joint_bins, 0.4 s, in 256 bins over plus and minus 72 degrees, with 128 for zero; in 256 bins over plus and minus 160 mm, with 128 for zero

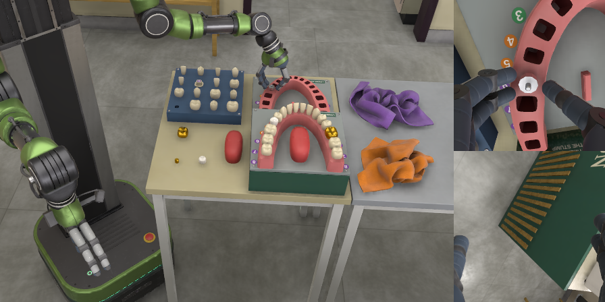R joints 0 16 88 0 -112 0, 618 -220 212, 53 0 -85, 85 0 53, 126, tips 0 -75 146, 12 74 147, -12 74 147. L joints 71 5 77 31 -54 126, 272 633 63, -1 -1 -100, 87 49 -1, 27, tips 0 22 146, 12 -22 147, -12 -21 146. Torso joints 817. Base. Camera 1276 -369 1153, -55 44 -71, 62 79 1

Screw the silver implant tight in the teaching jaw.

128 128 128 128 128 128 255 128 128 128 128 128 128 128 128 128 123 126 129 98 141 179 54 128 128 128 128 128 128 128 128 128 128 128 128 128
